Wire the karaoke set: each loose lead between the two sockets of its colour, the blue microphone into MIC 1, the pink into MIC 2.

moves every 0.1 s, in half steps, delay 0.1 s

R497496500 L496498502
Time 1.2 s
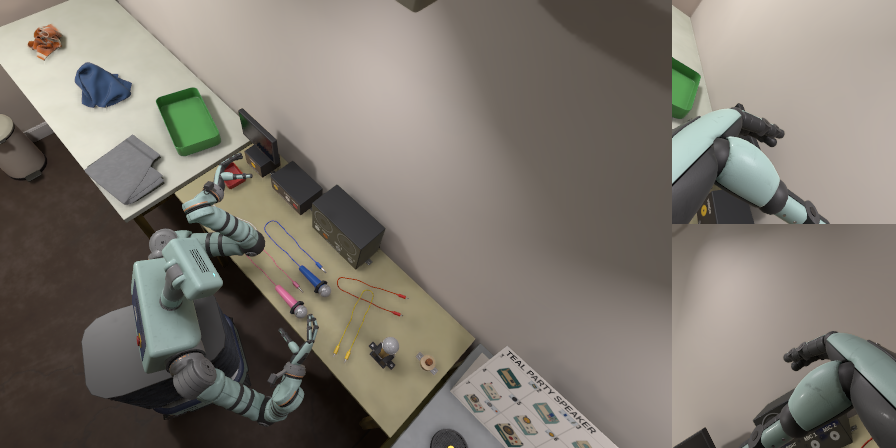C561 R485794328463494593587464533081t513490603i518589604m503590605e459876272 L440750440589501545545485412081t513510603i518411604m503411605e441813404

R496492502e497496495 L494494500
R494482500e490482478 L493484499e496494502
R493472499500500497500e482468469 L491472498501500498500e490486502
R491464498e476456469 L490464499e486480501
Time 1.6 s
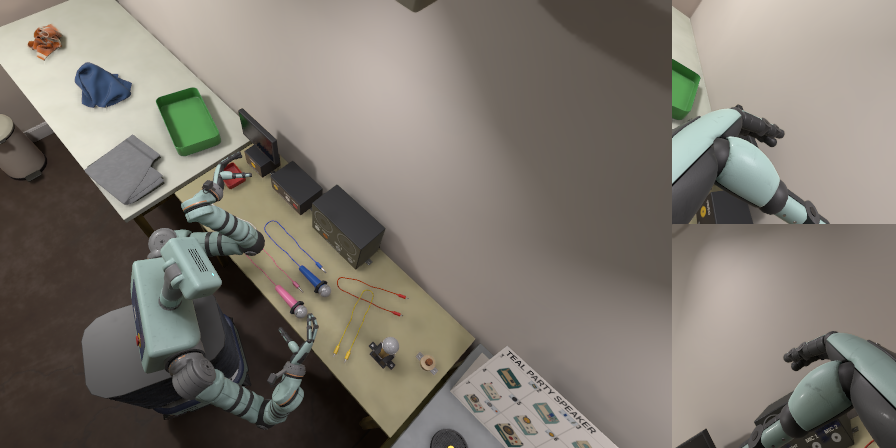C561 R484791328462494592587464533081t513490603i518589604m503590605e457872268 L440746440589500545545485412081t513510603i518411604m503411605e440810404

R493456499e473448470 L492458501e483474501
R496448502e476440472 L494450500498500499500e480466502
R496444502500500500500e481434473 L494444500e480462502
R497448500e481438479 L496448502e480464502
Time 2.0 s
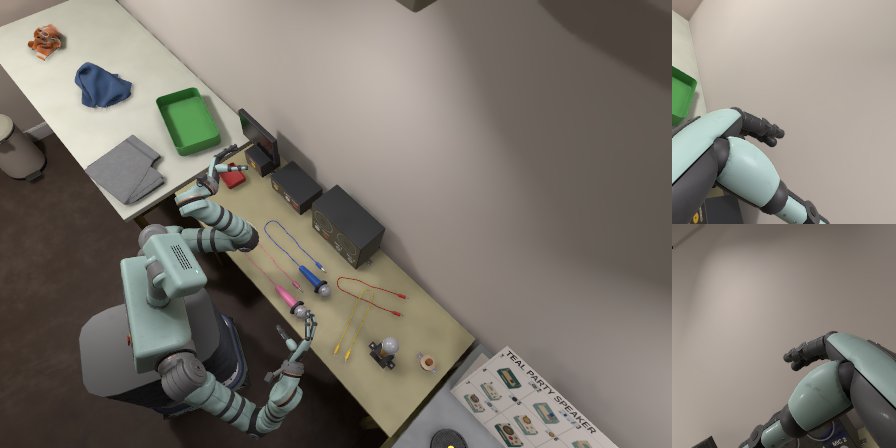C561 R483781327462494592587463533081t513490603i518589604m503590605e454862263 L438737440589500545544484412081t513510603i518411604m503411605e437803403

R499456502e480446486 L499456502e480472502
R499458502e481448489 L499460502e482474503
R499458502e482448490 L497460503e482474503
R497456503e482448490 L496458502e482472500
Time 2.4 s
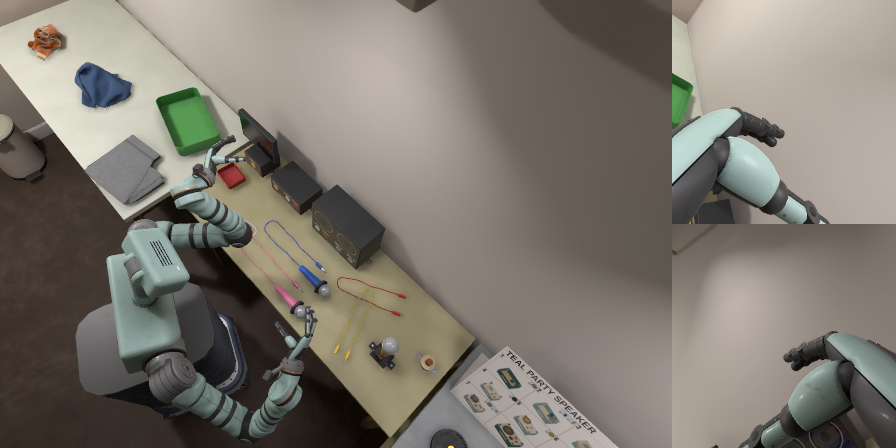C561 R483771327462494592587463533081t513490603i518589604m503590605e449849259 L439727440589500545545484412081t513510603i518411604m503411605e432795403

R496456502e485446490 L496456502e482470500
R497458500e484450491 L499460502e482472503
R499460502e485450493 L499460502e482472503
R497456503e488448492 L499458502e483468501
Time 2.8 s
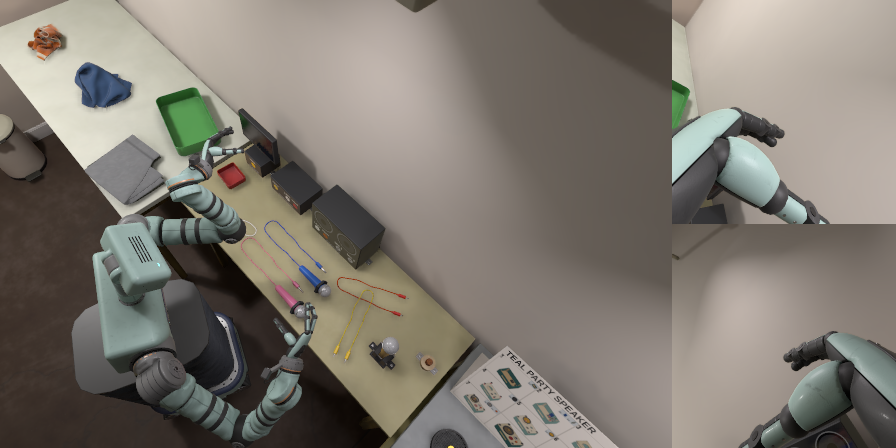C561 R483761327462494592587463533081t513490603i518589604m503590605e445834256 L439716440589500545545484412081t513510603i518411604m503411605e427785403

R499458502e488450492 L497460503e483470501
R499460502e488452492 L497460503e483470501
R497460503e490450494 L499460502e485468503
R499460502e488454495 L499464502e485472503
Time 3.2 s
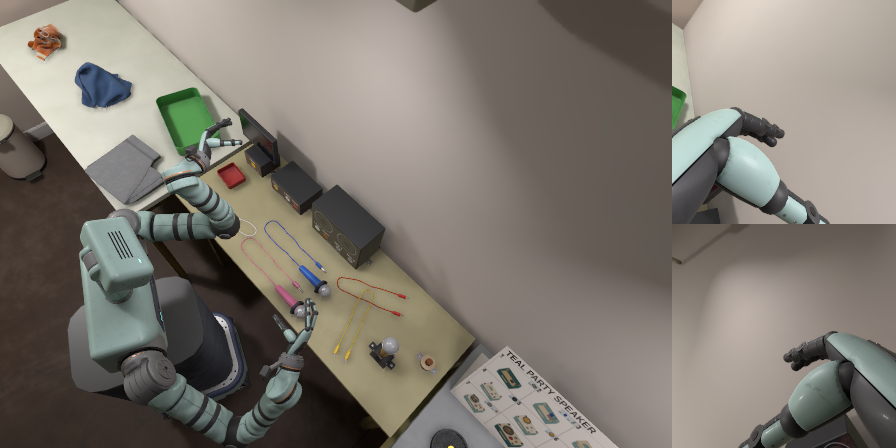C561 R484752327462494592587463533081t513490603i518589604m503590605e442823255 L439708440589500545545484412081t513510603i518411604m503411605e424777404

R499460502e491452495 L497460503e486468501
R499460502e491452495 L497460503e486468501
R499458502e492450494 L499460502e486466501
R499460502e492452494 L499462502e486468501
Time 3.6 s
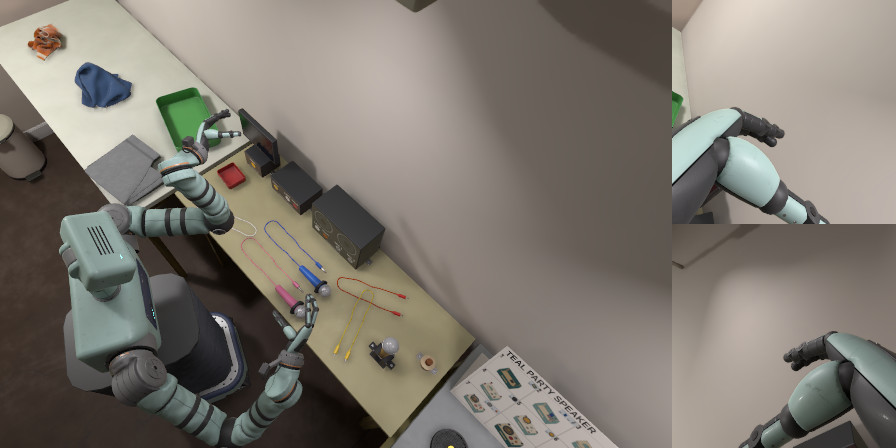C561 R484745327462494592587463533081t513490603i518589604m503590605e441815254 L439700440589500545545484412081t513510603i518411604m503411605e421771404

R497462503e492454494 L500462503e487468502
R497462503499500502500e492452494 L500462503e487466502
R499466502e490454494 L499468504499500502500e487472502
R499476502e488462495 L497478503e487480502
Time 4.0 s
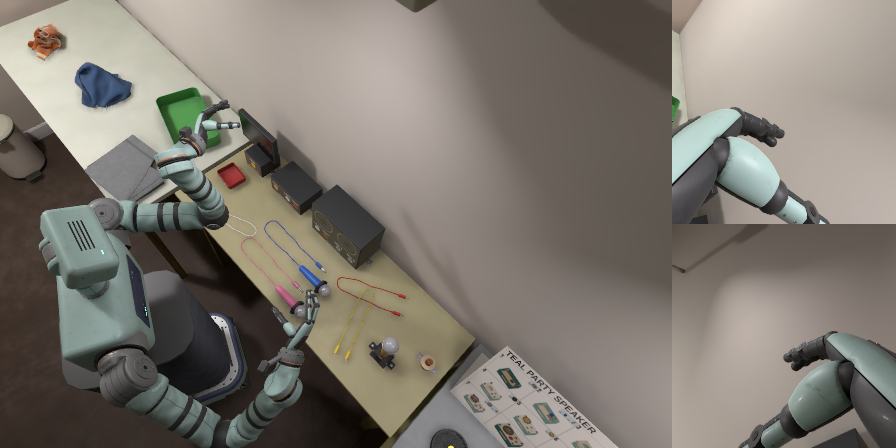C561 R484737328462494592587464533081t513490603i518589604m503590605e439804252 L440692440589500545545484412081t513510603i518411604m503411605e418764404

R499486502e492476494 L499486502e493492502
R499494504e500490494 L499494502
hold
R499494502
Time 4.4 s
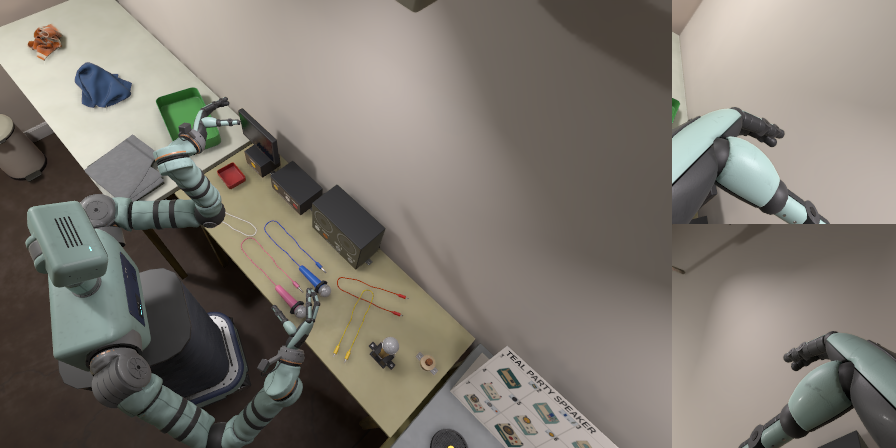C561 R485736328462494592587464533081t513490603i518589604m503590605e437798251 L440691440589501545545484412081t513510603i518411604m503411605e417761404

hold
L493494502
B500501502
B500504509
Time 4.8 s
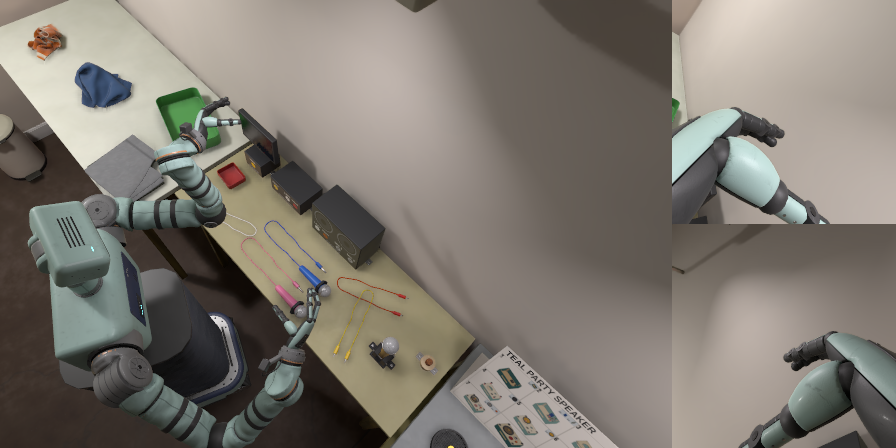C561 R485735328462494592587464533081t513490603i518589604m503590605e437798250 L440691440589501545545484412081t513510603i518411604m503411605e417761404

B500509522
L495498509500500500500 B501514536
B501519548
L494500510 B500524557
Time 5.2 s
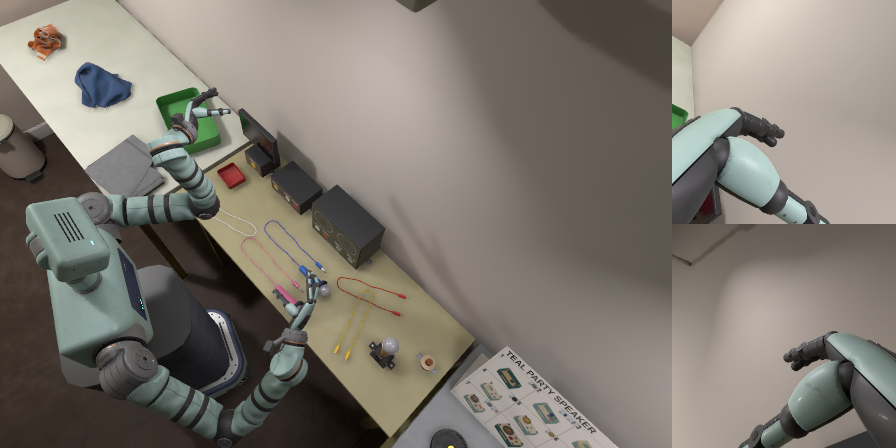C561 R483735347453494588583464542081t513490603i518589604m503590605e444798266 L427690454584501554554485417081t513510603i518411604m503411605e407761417

B500527565
B500528570
B500529572
B500529571
